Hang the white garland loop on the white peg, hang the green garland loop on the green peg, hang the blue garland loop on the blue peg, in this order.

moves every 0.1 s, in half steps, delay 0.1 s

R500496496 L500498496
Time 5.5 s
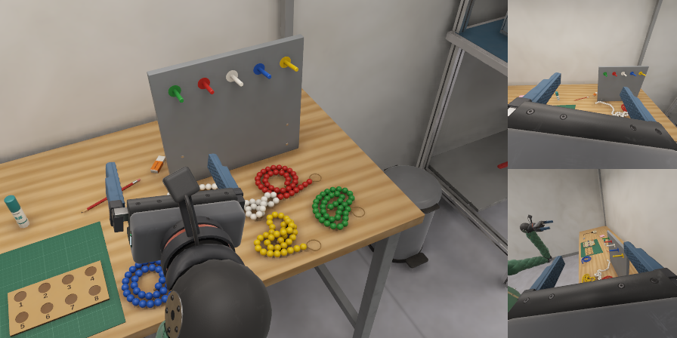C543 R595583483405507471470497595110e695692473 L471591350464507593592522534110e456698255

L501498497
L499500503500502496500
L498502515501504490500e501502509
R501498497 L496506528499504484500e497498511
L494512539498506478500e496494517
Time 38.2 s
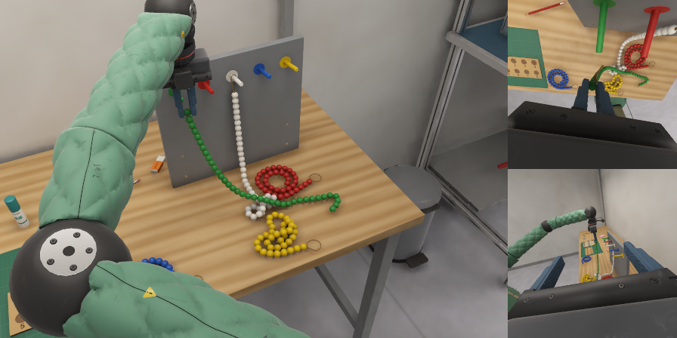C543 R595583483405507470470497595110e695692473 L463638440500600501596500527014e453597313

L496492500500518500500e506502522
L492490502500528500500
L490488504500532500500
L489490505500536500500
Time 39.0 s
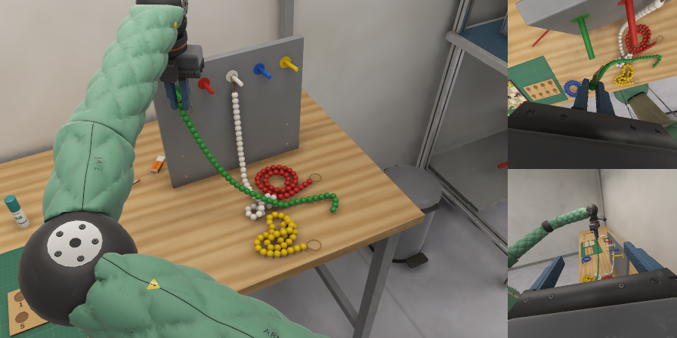C543 R595583483405507470470497595110e695692473 L459635443501600500598499479014e454597317

L489488505502536499500
L489490505502536499500
L489490502501534502500
L491490501501528502500
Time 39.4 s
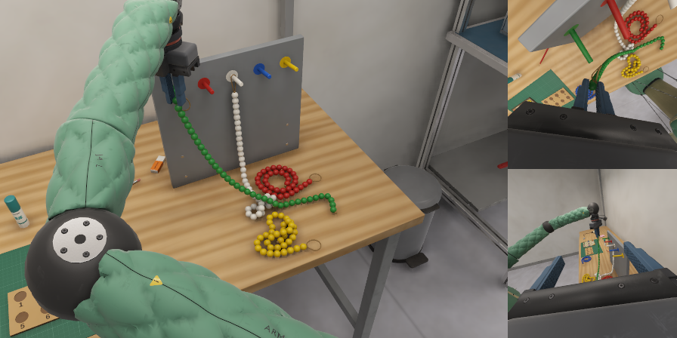C543 R595583483405507470470497595110e695692473 L456633445501600500589500454014e455598319

L494490501500522500500
L497494499500512500500
L501496497500504500500
hold
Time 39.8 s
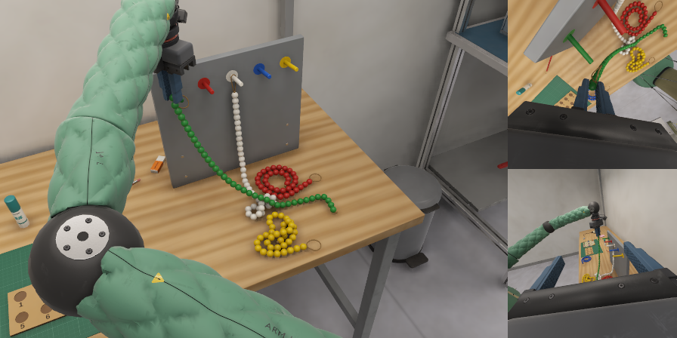C543 R595583483405507470470497595110e695692472 L456633445501600500585499447014e455599319

hold
hold
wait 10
L499498498
L498500504
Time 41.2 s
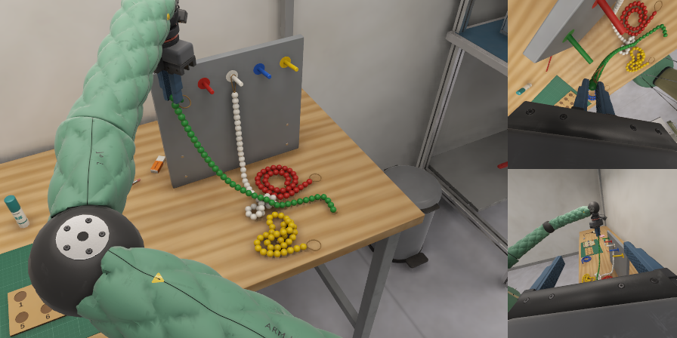C543 R595583483405507470470497595110e695692473 L456633445501600500585499447014e455599320

L495504510
L490506518
L488504522
L488504522
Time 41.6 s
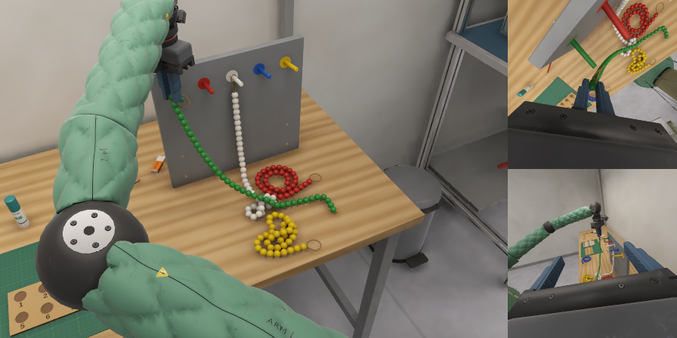C543 R595583483405507471470497595110e695692472 L454634450501600500585499447014e457600324

L487504524504496500500
L485508526510486496500
L483512522515480493500
L486516516519476493500
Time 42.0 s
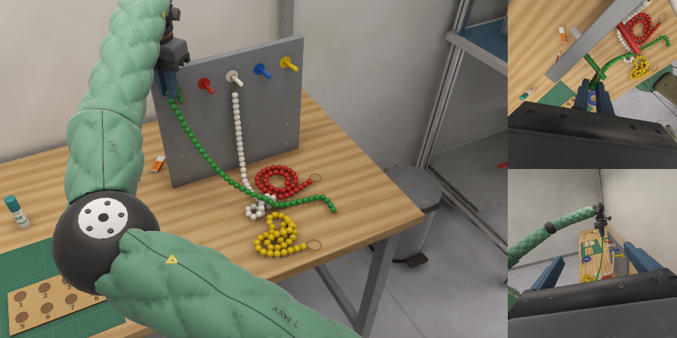C543 R595583483405507470470497595110e695691473 L450637456504600506589499455014e457602327

L490516506522474494500e488524491
L496518500522474494500
L498518497520474495500
L496518498520474495500
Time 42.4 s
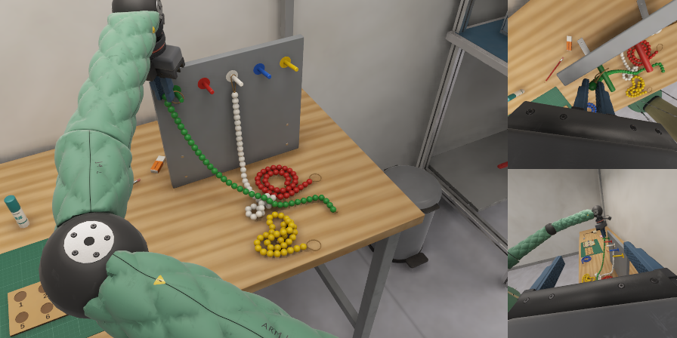C543 R595583482405507471470497595110e695692473 L449641457505597522596501473014e453606319

L496518498517474494500
L496514498514482496500
L498508497511488498500
L501502497505494497500
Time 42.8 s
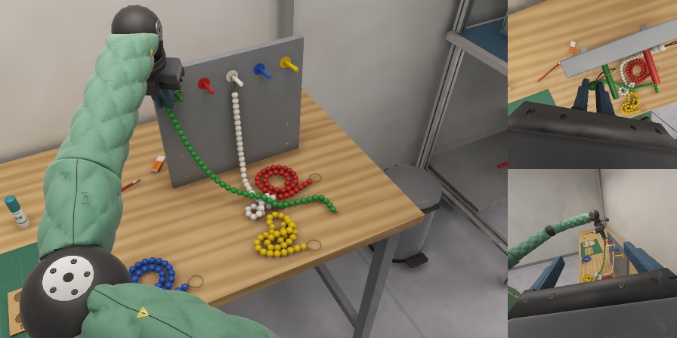C543 R595583483405507471470497595110e695692473 L448645457504595532599501487014e450610313

hold
hold
hold
hold
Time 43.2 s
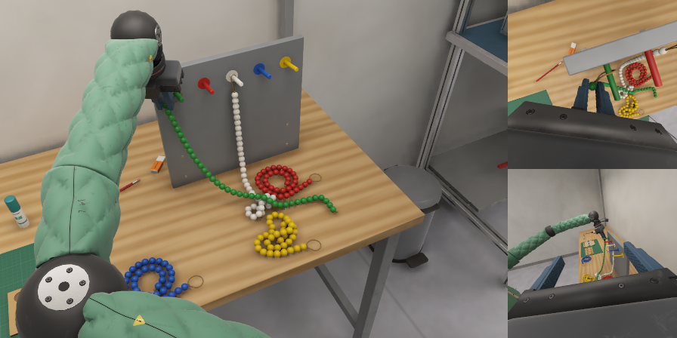C543 R595583483405507470470497595110e695692473 L448645458504594533599499489014e450611313

L500496496500500500510
L500496496500500500508
hold
hold
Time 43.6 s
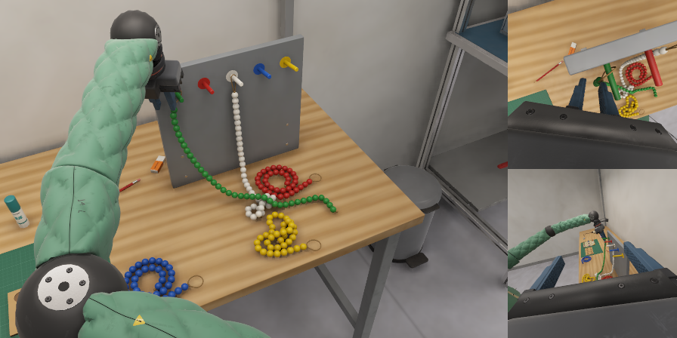C543 R595583483405507470470497595110e695692473 L448645457504594533599499489022e450611313

hold
hold
L506494482
L513490468
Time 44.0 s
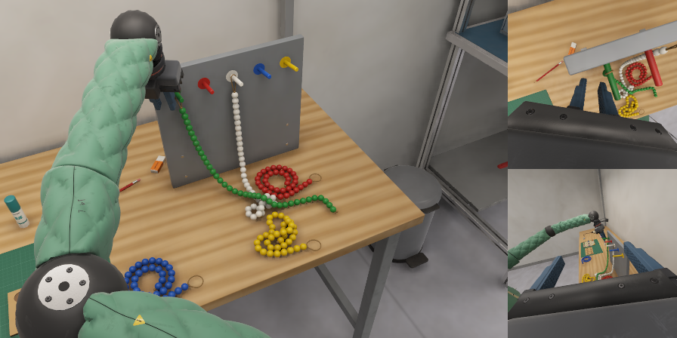C543 R595583483405507470470497595110e695692473 L448645457504594533599499489022e449610312

L521484450
L528480436
L529482426500504500500
L533488421500512500500
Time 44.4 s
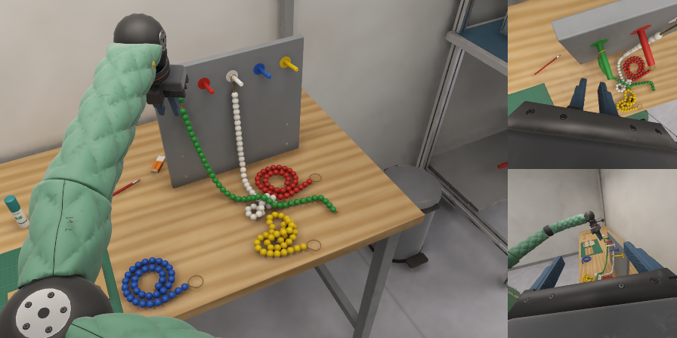C543 R595583482405507470470497595110e695692473 L453642446504594534599500488022e446609299

L535498413498520501500e486506443
L534508406497524499503e486510436
L521526408497526499500
L505546412496528500504
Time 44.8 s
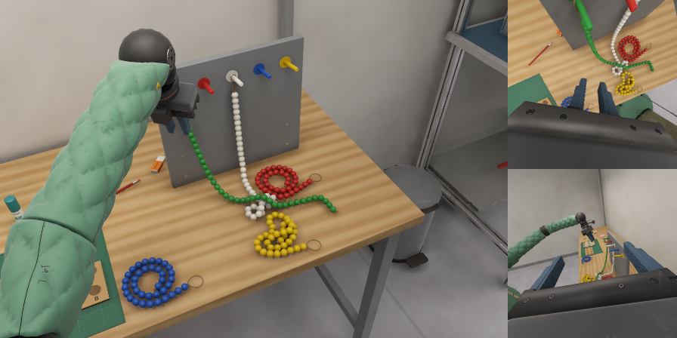C543 R595583482405507470470497595110e695692473 L461644425509594532596501472022e442611283

L490562419497528502500
L483570431498526501505
L481572432497524499500
L481572432497524499500
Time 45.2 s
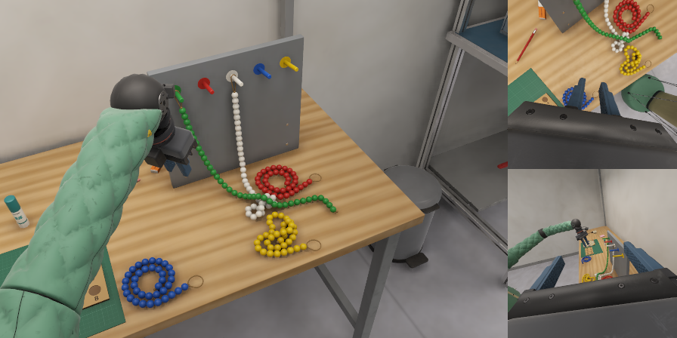C543 R595583482405507471470497595110e695692473 L458658411513595528589501455027e440621268

L480572430498526501500e498538454
L480574430497526502500e500534453
L482576433497524502500e501534460
L486578438497524499503
